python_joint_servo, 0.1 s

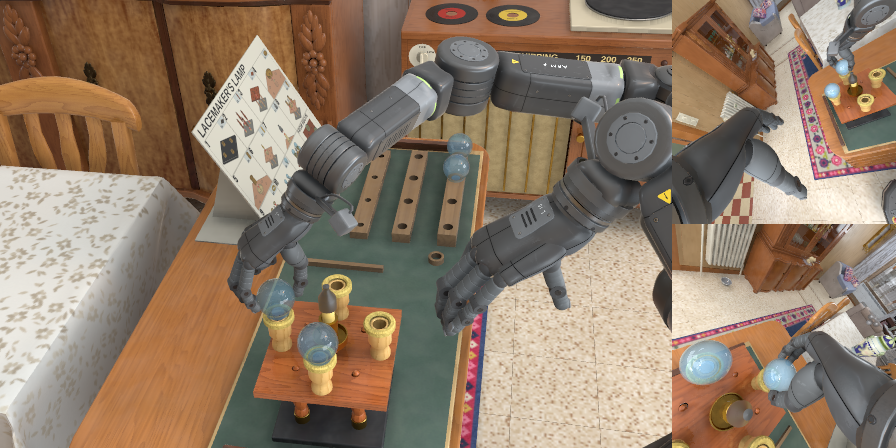R joints 100 10 -96 61 78 -62 41, 641 0 241, 0 -1 -100, 97 26 -1, 48, tips 15 14 124, 24 77 125, 6 77 126, -10 43 56, -22 42 50. L joints 117 59 -68 116 91 -104 57, 380 247 432, 0 0 -100, -100 0 0, 96, tips 15 12 123, 21 -106 124, 4 -106 125, -13 -107 122, -28 -104 102. Torso joints 362. Base. Camera 545 818 994, 0 -79 -61, -100 4 -6
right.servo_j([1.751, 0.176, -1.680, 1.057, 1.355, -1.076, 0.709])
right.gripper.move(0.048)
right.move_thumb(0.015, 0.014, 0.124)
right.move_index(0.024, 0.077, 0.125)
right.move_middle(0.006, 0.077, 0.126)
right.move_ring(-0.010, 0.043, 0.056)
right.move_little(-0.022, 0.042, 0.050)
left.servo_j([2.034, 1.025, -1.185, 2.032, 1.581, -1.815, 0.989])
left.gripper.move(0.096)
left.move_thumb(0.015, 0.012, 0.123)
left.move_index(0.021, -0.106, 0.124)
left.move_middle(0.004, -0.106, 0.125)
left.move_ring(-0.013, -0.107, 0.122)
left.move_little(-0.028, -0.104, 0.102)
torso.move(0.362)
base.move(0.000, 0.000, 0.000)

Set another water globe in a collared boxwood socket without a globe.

right.servo_j([1.742, 0.178, -1.682, 1.061, 1.346, -1.069, 0.717])
right.gripper.move(0.033)
right.move_thumb(0.016, 0.026, 0.123)
right.move_index(0.024, 0.071, 0.125)
right.move_middle(0.006, 0.071, 0.124)
right.move_ring(-0.011, 0.043, 0.056)
right.move_little(-0.021, 0.041, 0.051)
